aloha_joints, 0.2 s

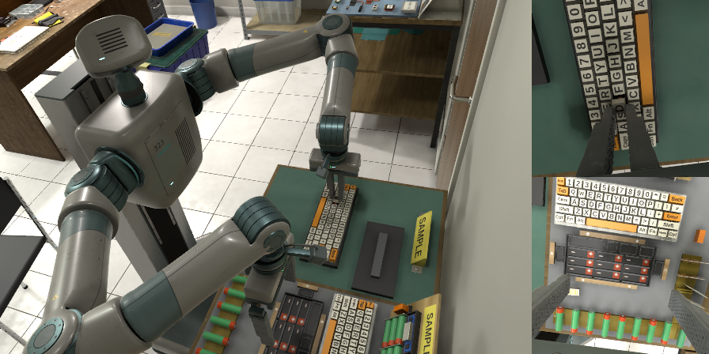R joints 107 55 -88 108 -76 102 52, 550 -324 216, 0 0 -100, 4 -100 0, 128. L joints 103 30 -107 113 95 -82 -5, 537 132 56, 0 10 -99, -100 -6 0, 15. Torso joints 602. Base. Camera 768 -665 972, -35 62 -70, 92 38 -13
[1.794, 0.518, -1.871, 1.974, 1.661, -1.426, -0.089, 0.11, 1.872, 0.960, -1.540, 1.882, -1.319, 1.778, 0.911, 1.00, 0.602, 0.000, 0.000, 0.000]

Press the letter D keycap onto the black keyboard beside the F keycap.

[1.789, 0.519, -1.872, 1.978, 1.657, -1.424, -0.107, 0.09, 1.872, 0.961, -1.540, 1.882, -1.319, 1.778, 0.911, 1.00, 0.602, 0.000, 0.000, 0.000]
